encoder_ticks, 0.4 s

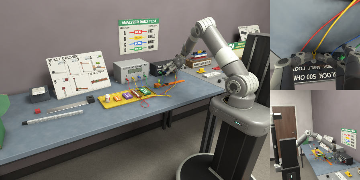R joints 90 45 -28 84 44 46 -157, -115 -726 46, 9 -47 -88, 99 0 10, 5, tips 0 -18 159, 30 95 176, 0 11 161, -30 95 176. Torso joints 665. Base. Camera 933 467 604, -43 -79 -43, -88 48 -1
3070,2565,1728,3009,2547,2573,265,5,0,-18,159,30,95,176,0,11,161,-30,95,176,665,0,0,2048

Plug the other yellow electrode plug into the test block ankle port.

3070,2580,1726,2982,2539,2583,277,0,0,-2,149,30,95,176,0,-14,144,-30,95,176,665,0,0,2048
